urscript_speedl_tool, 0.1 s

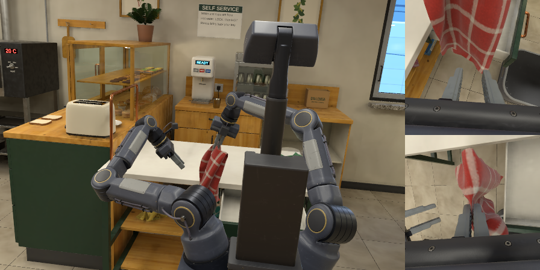R 86 443 1439, -28 94 20, 95 30 -7, 3. L -58 523 1413, 67 74 8, 12 0 -99, 30. Base. Camera 1452, 2 27 96, 100 -6 0

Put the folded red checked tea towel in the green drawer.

speedl(in_tool([-0.004, -0.022, 0.056, 0.00, 0.00, 0.00]), a=5) # right
rq_move(243) # right
speedl(in_tool([0.000, 0.000, 0.000, 0.00, 0.00, 0.00]), a=5) # left
rq_move(186) # left
set_base([0.000, 0.000, 0.00])
